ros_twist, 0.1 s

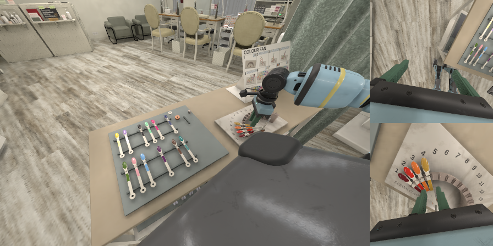R 324 -548 64, -1 0 -100, 66 -75 -1, 24. L 423 287 300, 0 0 -100, 0 -100 0, 110. Base. Head -37 47. Camera 198 -48 485, 54 -41 -73, -61 -79 0

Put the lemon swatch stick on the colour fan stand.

right_twist: {linear: {x: 0.037, y: 0.067, z: 0.174}, angular: {x: 0.00, y: 0.00, z: -0.08}}
right_gripper: {position: 0.024}
left_twist: {linear: {x: 0.000, y: 0.000, z: 0.000}, angular: {x: 0.00, y: 0.00, z: 0.00}}
left_gripper: {position: 0.110}
cmd_vel: {linear: {x: 0.000, y: 0.000}, angular: {z: 0.00}}
head: {pan: 0.00, tilt: 0.00}
